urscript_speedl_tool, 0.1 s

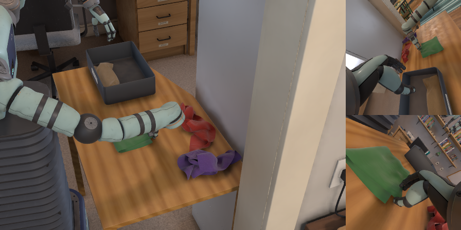R -80 1060 1209, -7 99 13, -52 -15 84, 30, tips 13 18 104, 18 60 105, 4 61 105. L -267 813 1488, 0 100 0, -83 0 55, 50, tips 12 -8 105, 18 -71 105, 3 -71 105. Base. Camera 1877, 0 63 78, 100 0 0

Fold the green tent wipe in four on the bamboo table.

speedl(in_tool([0.000, 0.000, 0.000, 0.00, 0.00, 0.00]), a=5) # right
rq_move(169) # right
set_thumb([0.002, 0.018, 0.000]) # right
set_index([-0.001, -0.026, 0.000]) # right
set_middle([0.000, -0.019, 0.000]) # right
speedl(in_tool([0.000, 0.000, 0.000, 0.00, 0.00, 0.00]), a=5) # left
rq_move(97) # left
set_thumb([0.000, 0.000, 0.000]) # left
set_index([0.000, 0.000, 0.000]) # left
set_middle([0.000, 0.000, 0.000]) # left
set_base([0.000, 0.000, 0.00])
